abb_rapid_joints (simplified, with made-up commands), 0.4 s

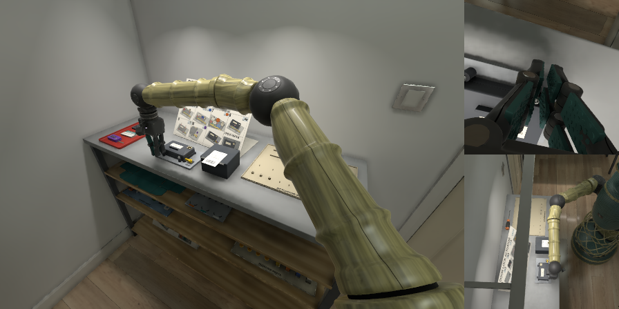R joints 111 0 66 61 -60 -81 -87, 872 172 53, 0 -1 -100, 64 77 0, 8. Torso joints 482. Base. Camera 138 -16 490, 82 -15 -55, -17 -98 0
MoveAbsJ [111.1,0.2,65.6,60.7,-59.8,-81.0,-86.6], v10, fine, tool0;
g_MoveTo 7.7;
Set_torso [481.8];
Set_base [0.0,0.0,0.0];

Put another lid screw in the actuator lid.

MoveAbsJ [110.9,0.2,65.4,60.7,-59.8,-80.6,-86.7], v20, fine, tool0;
g_MoveTo 0.0;
Set_base [-0.1,0.0,0.0];
